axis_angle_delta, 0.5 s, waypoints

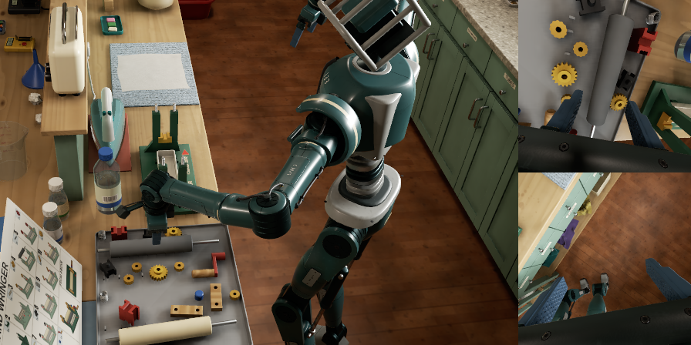R 356 -288 1193, 26 1 -96, 0 -100 -1, 110. L 349 506 984, 18 -20 -96, 64 -72 27, 61. Base. Camera -415 1521 2286, 33 -68 -65, -86 -50 9

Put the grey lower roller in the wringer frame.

right position: 0.0 0.0 0.0
left position: 2.1 -2.0 -9.1; rotation: 0.07 0.27 -0.96 0.5
base: 0.0 0.0 0.0
